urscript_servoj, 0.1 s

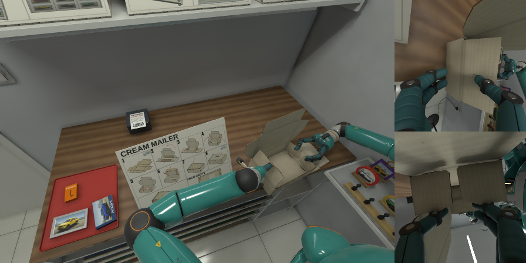R joints 61 66 -69 54 -13 92 -19, 473 -292 919, -13 96 -24, -99 -11 11, 46, tips 0 -31 145, 12 30 146, -12 34 147. L joints 78 52 -68 124 -121 52 17, 426 -30 946, 30 -61 -74, 11 -75 66, 50, tips 0 36 145, 12 -32 146, -12 -32 147. Torso joints 469. Base. Camera 175 320 1605, 62 -20 -76, -29 -96 1
servoj([1.0615, 1.1538, -1.2037, 0.9463, -0.2194, 1.6039, -0.3336]) # right
rq_move(162) # right
set_thumb([0.000, -0.031, 0.145]) # right
set_index([0.012, 0.030, 0.146]) # right
set_middle([-0.012, 0.034, 0.147]) # right
servoj([1.3670, 0.9123, -1.1890, 2.1611, -2.1065, 0.9025, 0.2974]) # left
rq_move(154) # left
set_thumb([0.000, 0.036, 0.145]) # left
set_index([0.012, -0.032, 0.146]) # left
set_middle([-0.012, -0.032, 0.147]) # left
set_torso([0.469])
set_base([0.000, 0.000, 0.0000])

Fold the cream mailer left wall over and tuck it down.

servoj([1.0535, 1.1437, -1.2059, 0.9353, -0.2226, 1.6054, -0.3438]) # right
rq_move(152) # right
set_thumb([0.000, -0.034, 0.146]) # right
set_index([0.012, 0.033, 0.146]) # right
servoj([1.2614, 0.9102, -1.1687, 2.1521, -2.2081, 0.7737, 0.3025]) # left
rq_move(133) # left
set_thumb([0.000, 0.042, 0.145]) # left
set_index([0.012, -0.035, 0.146]) # left
set_middle([-0.012, -0.035, 0.147]) # left
set_base([0.000, 0.000, -0.0002])
